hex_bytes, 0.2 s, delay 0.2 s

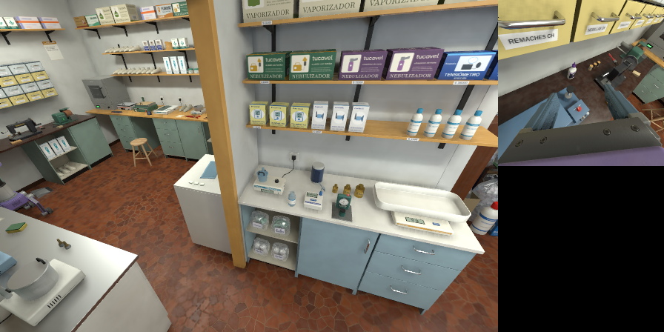R -3636 660 2317, -27 54 80, 75 -41 53, 84. Base. Camera 1231, -4 54 84, 100 7 0

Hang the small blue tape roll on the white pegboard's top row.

8008038058008008001BC73968B710
